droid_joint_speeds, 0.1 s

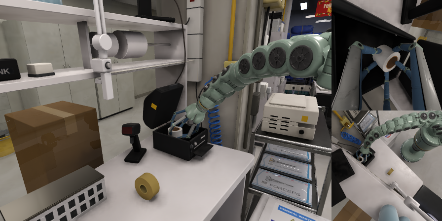R joints 7 28 -6 8 -138 -12 152, 800 167 931, 49 43 -76, 85 -4 53, 57, tips 0 -34 190, 34 -11 191, 20 27 190, -21 29 191, -33 -11 191. Torso joints 227. Camera -65 380 1331, 94 -17 -31, -19 -98 -3

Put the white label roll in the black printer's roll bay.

[-0.09, 0.08, 0.06, -0.07, -0.10, -0.01, 0.05, 0.77, 0.000, 0.000, 0.000, 0.000, 0.000, 0.000, 0.001, -0.009, -0.001, 0.000, 0.000, 0.000, 0.000, 0.000, 0.000, -0.001]
